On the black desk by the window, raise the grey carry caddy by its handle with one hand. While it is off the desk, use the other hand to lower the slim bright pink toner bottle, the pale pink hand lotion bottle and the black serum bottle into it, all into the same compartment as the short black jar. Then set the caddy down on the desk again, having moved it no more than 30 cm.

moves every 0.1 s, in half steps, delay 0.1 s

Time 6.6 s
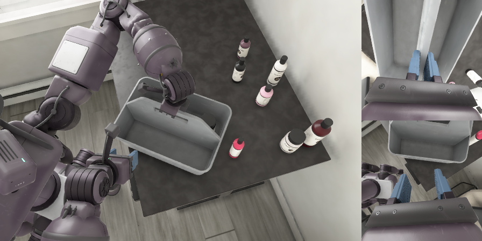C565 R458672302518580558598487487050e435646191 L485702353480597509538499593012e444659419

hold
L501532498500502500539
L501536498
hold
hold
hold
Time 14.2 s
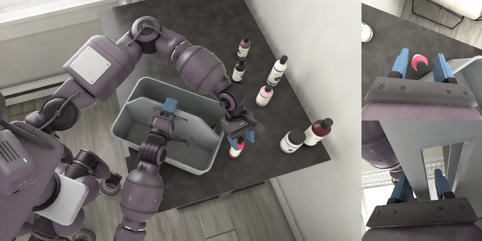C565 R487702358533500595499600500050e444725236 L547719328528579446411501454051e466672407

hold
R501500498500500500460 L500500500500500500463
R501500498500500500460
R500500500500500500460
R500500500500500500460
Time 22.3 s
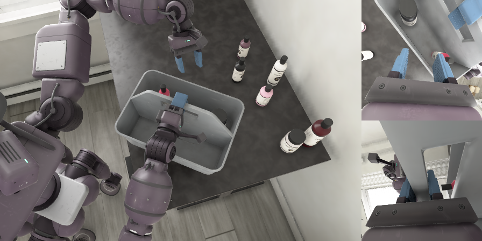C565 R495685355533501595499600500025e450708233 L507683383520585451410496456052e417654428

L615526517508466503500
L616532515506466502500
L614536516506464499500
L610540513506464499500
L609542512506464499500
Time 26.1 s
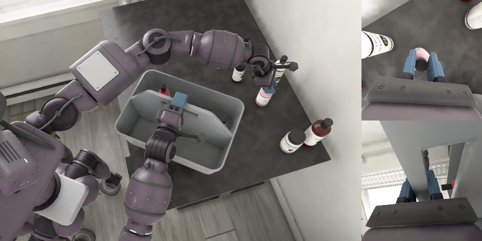C565 R495685355533501595499600500025e450708233 L581727389546588485465502406025e473678400

L478406493500530500500
L467402490500538500500
L459404484500540500500
L452406484500540500500
L445408480499540502500
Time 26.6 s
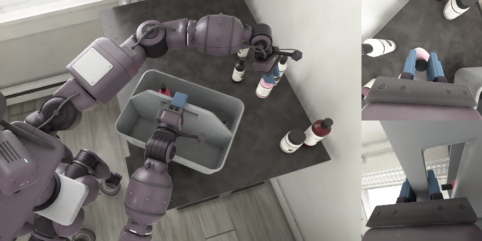C565 R495685355532500595499600500025e450708233 L575706387541588474443502418025e470672403

L436416479499542502500
L430422477500542500500
L424428475500540500500
L419432471499540502500
L413440469499542502500
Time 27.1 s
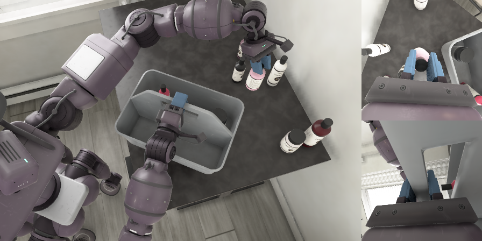C565 R495685355532500595499600500025e450708233 L557683381527588460416501446025e460664410

L410448467499542502500
L405460466499540502500
L402468463499540502500
L399482461500540500500
L399494458500542500500
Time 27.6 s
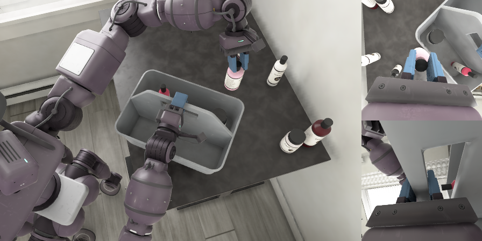C565 R495685355532500595499600500025e450708233 L534672372510588453402500479025e448660417

L406506459499538502500
L419514461499534502500
L443514472499524502500e478500513
L471508485
hold
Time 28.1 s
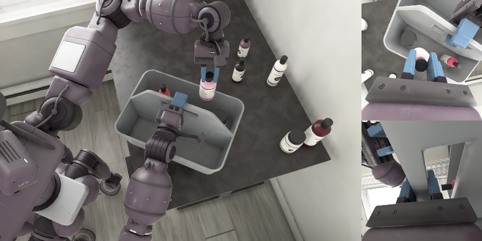C565 R495685355532500595499600500025e450707233 L514674363497587451400500507025e440658421

L500502500502500501500
hold
hold
L494534495
L487572490
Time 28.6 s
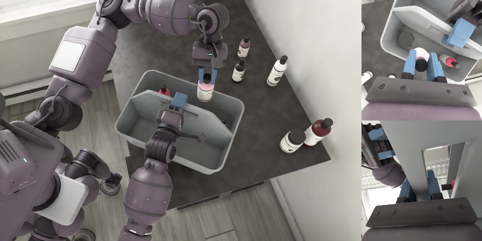C565 R495685355533500595499600500025e450707233 L514675363496588452400500507025e440658422

L486602489
L487606490
L490604493
L494596495
L496574499
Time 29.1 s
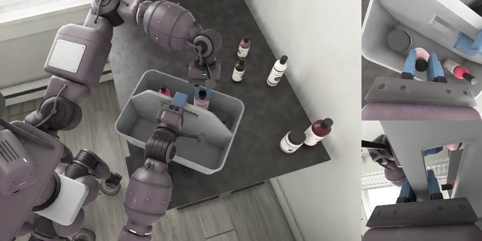C565 R495685355533500595499600500025e450707233 L512698360496588452400500507025e436657423

L497552500
L499524502
hold
hold
hold
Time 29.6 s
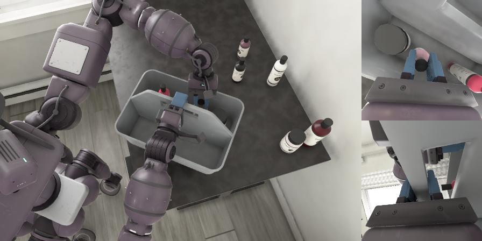C565 R495685355532500595499600500025e450707233 L511710360496588452400500507025e436657423

L498500499500500500527
hold
hold
hold
L500498500
hold
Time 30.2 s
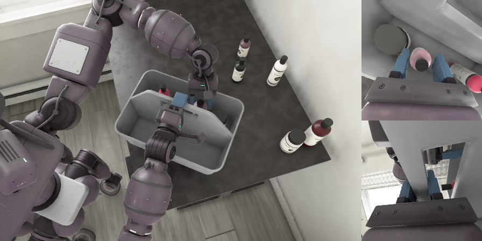C565 R495685355533501595499600499025e450707233 L511710360496588452400500507052e436657423

L501482508
L506452522
L519430545498494499500
L533430565500486500500e492504504
L547444581500478500500
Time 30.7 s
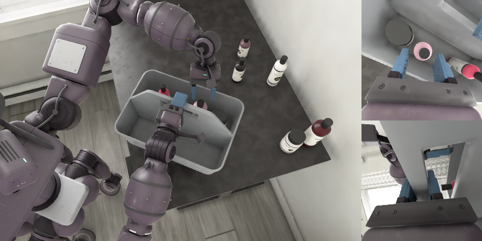C565 R495685355533501595499600499025e450707233 L515698369499587452400500503052e434657423

L556460588500472500500
L561472592500468497500
L561484594500468497500
L567496594497468498500
L571506592497468498500
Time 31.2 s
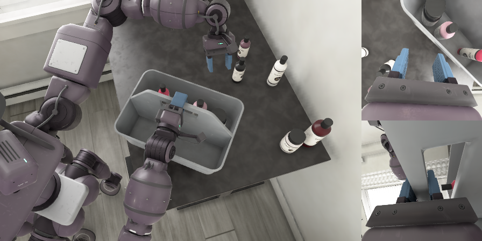C565 R495685355533501595499600499025e450708233 L528692390511587452402501479052e436658423

L571516592497468498500
L571524589497468498500
L570538580496468499500
L570554570494468498500
L558562552495474496500
